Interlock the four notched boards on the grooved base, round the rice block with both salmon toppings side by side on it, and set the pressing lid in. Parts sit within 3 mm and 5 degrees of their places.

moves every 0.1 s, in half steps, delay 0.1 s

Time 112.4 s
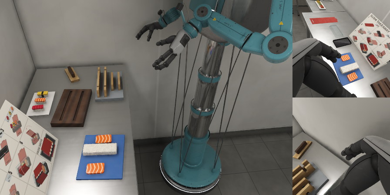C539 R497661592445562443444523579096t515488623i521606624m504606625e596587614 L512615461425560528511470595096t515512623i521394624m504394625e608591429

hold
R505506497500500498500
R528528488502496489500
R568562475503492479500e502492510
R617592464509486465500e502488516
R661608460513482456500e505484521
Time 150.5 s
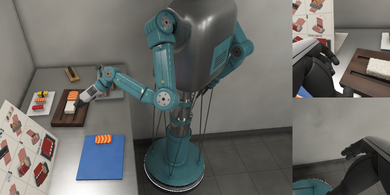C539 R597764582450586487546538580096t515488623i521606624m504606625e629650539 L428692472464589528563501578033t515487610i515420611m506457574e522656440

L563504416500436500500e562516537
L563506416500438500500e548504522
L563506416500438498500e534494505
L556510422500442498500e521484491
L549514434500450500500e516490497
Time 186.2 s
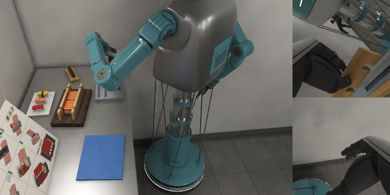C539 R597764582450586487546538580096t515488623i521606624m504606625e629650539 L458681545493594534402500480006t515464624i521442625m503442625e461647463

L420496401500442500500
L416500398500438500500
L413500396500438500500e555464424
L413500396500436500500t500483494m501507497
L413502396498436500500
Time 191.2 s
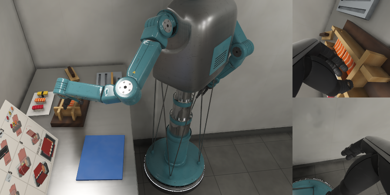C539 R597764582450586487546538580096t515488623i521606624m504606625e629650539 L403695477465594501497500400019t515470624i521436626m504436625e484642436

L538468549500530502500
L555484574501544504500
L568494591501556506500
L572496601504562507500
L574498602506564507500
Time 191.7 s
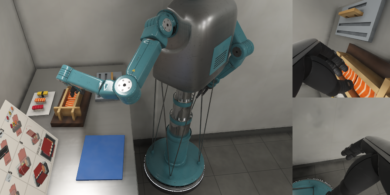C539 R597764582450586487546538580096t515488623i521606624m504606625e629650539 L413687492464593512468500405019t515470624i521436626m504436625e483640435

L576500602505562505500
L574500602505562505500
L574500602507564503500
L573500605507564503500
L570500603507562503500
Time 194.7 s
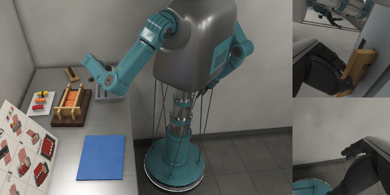C539 R597764582450586487546538580096t515488623i521606624m504606625e629650539 L451706548494587550401500488009t515469625i521444626m504444626e468656467

Lt502480493i499513495m500505497
L500496500t502482494m500506498
L500476500
L500452500
L500424500m500506497
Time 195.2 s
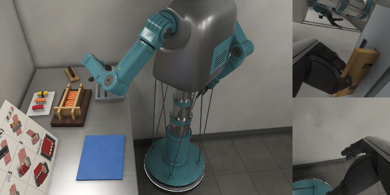C539 R597764582450586487546538580096t515488623i521606624m504606625e629650539 L452704548494587550401500488007t515465624i522444626m504443625e468656466

L498406498
L495410497500496500500
L488428492500488498500
L472452484500474498500
L455472473500460500500
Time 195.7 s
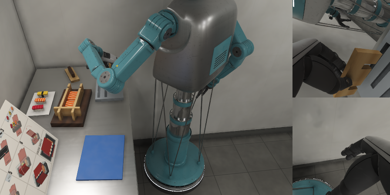C539 R597764582450586487546538580096t515488623i521606624m504606625e629650539 L450684547492587549401500484007t515466624i522444626m504443625e463649463

L443488466500448500500
L436496463500442500500
L434500461500440500500
L432500462500438502500
L432500462500438502500
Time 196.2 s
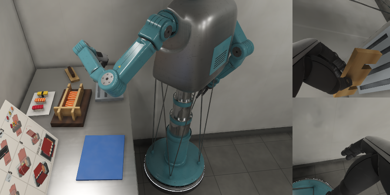C539 R597764582450586487546538580096t515488623i521606624m504606625e629650539 L435680538472587541418500442007t515466624i522444626m504443625e467644451

L432500464500438500500
L432500464500440500500
L432500464500440502500
L432500464500440502500e515510495
L433502466500440500500e511514504
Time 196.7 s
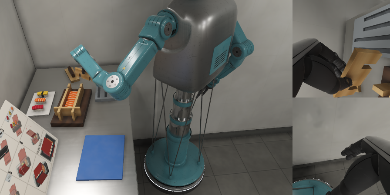C539 R597764582450586487546538580096t515488623i521606624m504606625e629650539 L417680528454587520460500408007t515466624i522444626m504443625e473643444

L441504472500448500500e506516509
L452508478500458500500
L472522486498474500500
L488532494498488500500
L498524498
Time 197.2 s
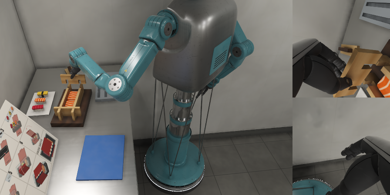C539 R597764582450586487546538580096t515488623i521606624m504606625e629650539 L404682520450587500500500400007t515466624i522444626m504443625e475646446

L500510500
hold
hold
hold
L500504500502500500500
L498508500
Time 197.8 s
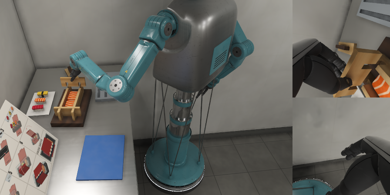C539 R597764582451586487546538580096t515488623i521606624m504606625e629650539 L403685520450587499502499400007t515466624i522444626m504443625e475648446

L498514500502500498500
L498520500
L500526500
L500528500
L500528500
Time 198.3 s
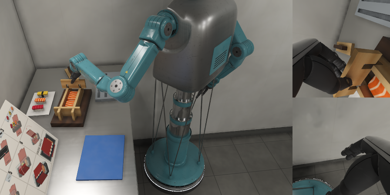C539 R597764582451586487546538580096t515488623i521606624m504606625e629650539 L403690520451587500502501400007t515466624i522444626m504443625e476649447

L500528500
L500526500
L500524500
L500524500
L500526500
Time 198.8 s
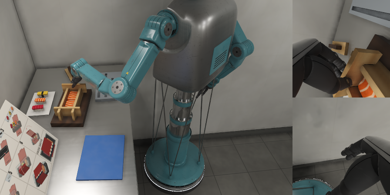C539 R597764582450586487546538580096t515488623i521606624m504606625e629650539 L403697520451587500502501400007t515466624i522444626m504443625e477651449

L500524500
L500518500
hold
Lt503482493i498514494
hold
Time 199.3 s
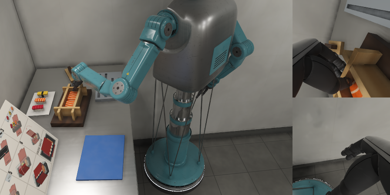C539 R597764582450586487546538580096t515488623i521606624m504606625e629650539 L403702520451587500502501400007t515466624i522444626m504443625e478653450

hold
Lt502491498i500507498m500503499
Lt500500501i501500500m500500501
Lt500501500i500499500m500499500
L500500500t500501500i500498500m500498500
Lt500501499i500498499m500498499
Lt500502500i500497500m500497500
Lt500505500i500493500m500494500
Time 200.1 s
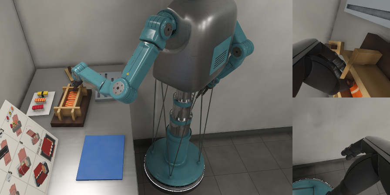C539 R597764582450586487546538580096t515488623i521606624m504606625e629650539 L403702520451587500502501400012t515468624i522442625m504441625e478653450

Lt500503500i500494500m500495500
Lt500501500i500497500
hold
L500488500
L500466500
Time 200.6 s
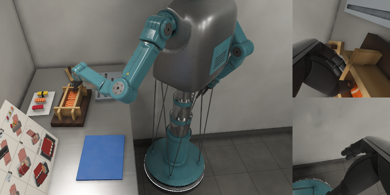C539 R597764582450586487546538580096t515488623i521606624m504606625e629650539 L403701520451587500502501400020t515471624i522436626m504436625e478653450

L498446502500498500500t500504500i499495500m500495500
L498438509501492496500
L492448520502482489500
L487466534502468483500i500499500e477516544
L481482545503456479500e474530567
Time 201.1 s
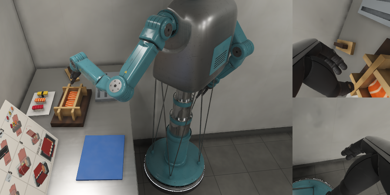C539 R597764582450586487546538580096t515488623i521606624m504606625e629650539 L402689522456589496511501401029t515475624i521431626m504431625e475650449

L479490552506448474500
L477494554510444473500
L477496554513444475500
L477498554515444476500
L479498554517444476500
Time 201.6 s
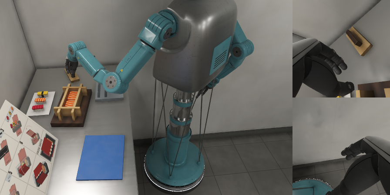C539 R597764582451586487546538580096t515488623i521606624m504606625e629650539 L397687535481598489555501416029t515475624i521431626m504431625e468657469

L479498552519444477500
L479498552520444481500
L478500550523444485500
L480500549526444486500
L482500549526444488500
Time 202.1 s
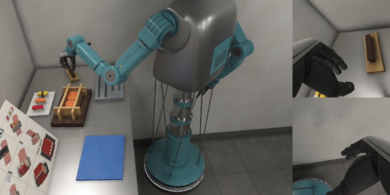C539 R597764582451586487546538580096t515488623i521606624m504606625e629650539 L392687549502600504589500454029t515475624i521431626m504431625e465660489

L483500551527444492500
L483500551528444496500
L483500551528444498500
L485502551529446500500e520502551
L487504550530446504500e510498535
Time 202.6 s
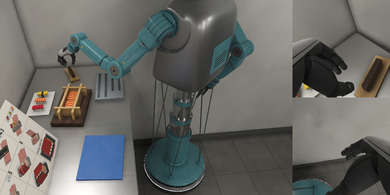C539 R597764582451586487546538580096t515488623i521606624m504606625e629650539 L387687563499596530600500502029t515475624i521431626m504431625e468661506

L489506550528446506500e501494522
L488508548526448506500e497490523
L491516541522456507500e497490523
L494530530516468507500e500492516
L498544517509482504500e497494505
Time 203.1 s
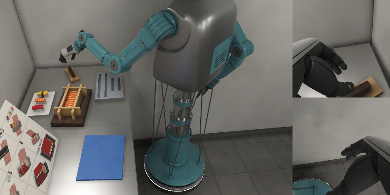C539 R597764582450586487546538580096t515488623i521606624m504606625e629650539 L383689576478586545590500544029t515475624i521431626m504431625e469659514

L497552507504492501500e493496495
L498542498e492498492
L500522498e497500495
Le499500496
hold
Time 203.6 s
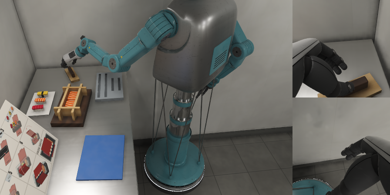C539 R597764582450586487546538580096t515488623i521606624m504606625e629650539 L383698577474585546587500549029t515475624i521431626m504431625e468658514

hold
L498512500
L496528501500500502500
L498538500
L500542500
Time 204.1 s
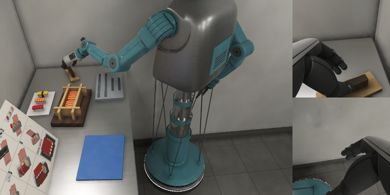C539 R597764582450586487546538580096t515488623i521606624m504606625e629650539 L382702577474585546587500549029t515475624i521431626m504431625e468658514

L500540500
L500534500
L500522500
L500514500t500497500i500504500m500503500
Lt500494500i500506500m500505500
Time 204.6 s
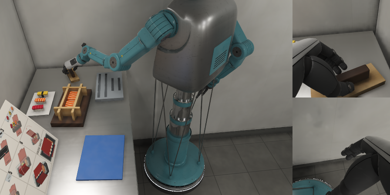C539 R597764582451586487546538580096t515488623i521606624m504606625e629650539 L382710577474585546587501549029t515475624i521431626m504431625e468658516

Li500506500m500505500
Lt500495500i500507500m500505500
Lt500496500i500506500m500505500
L500500500t501500500i500503500m500505500
Li500501499m500506500
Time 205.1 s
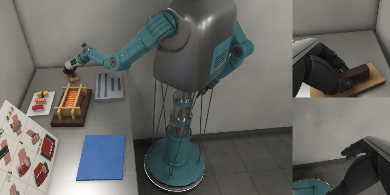C539 R597764582450586487546538580096t515488623i521606624m504606625e629650539 L382711577474585546587500549015t515469625i521439626m504438626e468658516

Lt500495499i500505499m500501500
Lt500490498i500507498m500500499
Lt501486496i500509497m501501498
L500496500
L500478500m500503498
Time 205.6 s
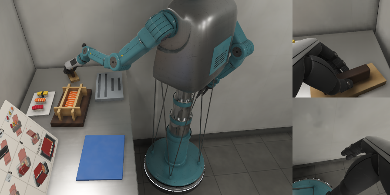C539 R597764582450586487546538580096t515488623i521606624m504606625e629650539 L382711577474585546587500549014t515469625i522441626m504439625e468658516

L500454500
L500426500
L502406500
L500404498
L501416494e485492487
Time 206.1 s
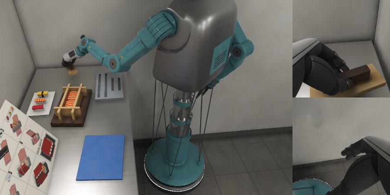C539 R597764582450586487546538580096t515488623i521606624m504606625e629650539 L383694577473585546587501549013t515469624i522441626m504439625e468658514

L506440472500506500500
L513462446500510500500
L519482412500516500500
L523490390500520500500
L525496375500522498500
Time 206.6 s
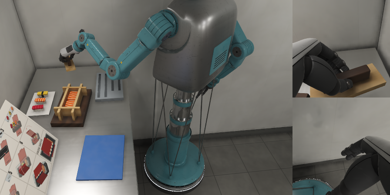C539 R597764582450586487546538580096t515488623i521606624m504606625e629650539 L386683563477585548591501542013t515469624i522441626m504439625e467661501

L527498373502522498500e523500355
L528500371500524500500
L528500371500524500500
L528500371500524500500
L527500373500524500500
